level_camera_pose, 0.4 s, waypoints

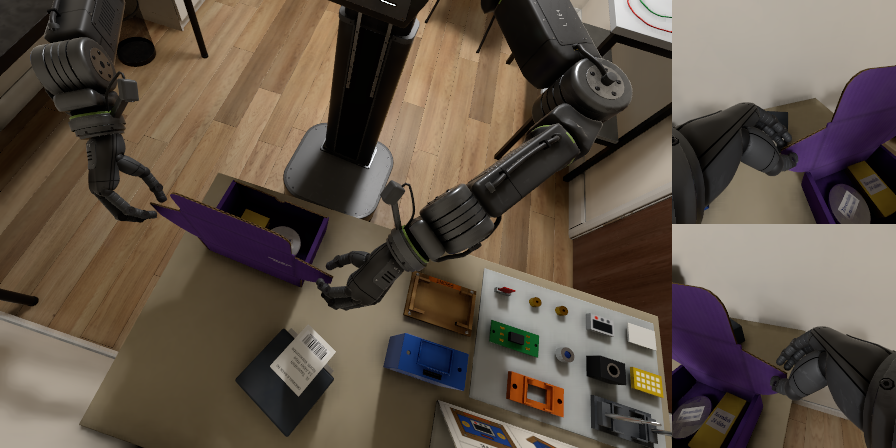R -238 477 224, 58 79 -22, -36 0 -93, 17, tips 13 27 103, 18 55 105, 3 57 104, -10 56 102, -23 58 92. L 38 476 118, -61 75 24, 36 0 93, 17, tips 13 -26 104, 18 -55 105, 3 -57 105, -11 -56 102, -23 -58 92. Base. Camera 653, 9 92 39, 99 -10 0
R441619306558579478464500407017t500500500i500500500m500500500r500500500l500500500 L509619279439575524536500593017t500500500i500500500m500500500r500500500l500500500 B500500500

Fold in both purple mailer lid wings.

R443622305558579478464500407014t500503500i500496500m500496501r500497500l500496500 L507622280439576524536499593016t500497499i500503500m500502500r500504500l500503500
